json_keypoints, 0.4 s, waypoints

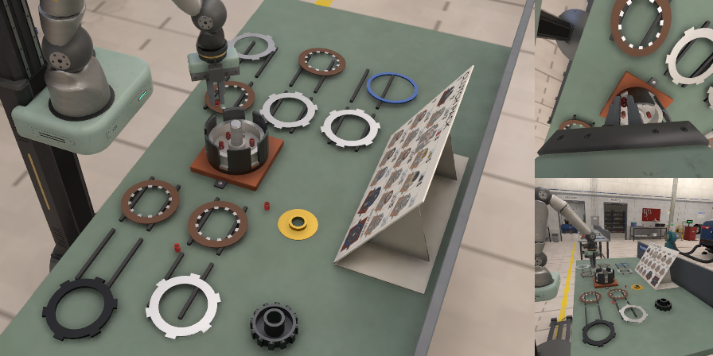R 396 57 119, 4 -6 -100, 82 58 0, 11. Base. Camera 1010 -1057 1178, -28 63 -73, 92 39 -1
{"arm": {"points": [391.0, 64.0, 238.7, 383.1, 48.3, 119.0, 408.2, 66.1, 119.0]}, "base": [0.0, 0.0, 0.000]}

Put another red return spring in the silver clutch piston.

{"arm": {"points": [454.3, -7.7, 261.8, 443.4, -18.8, 142.1, 469.4, -12.7, 142.2]}}
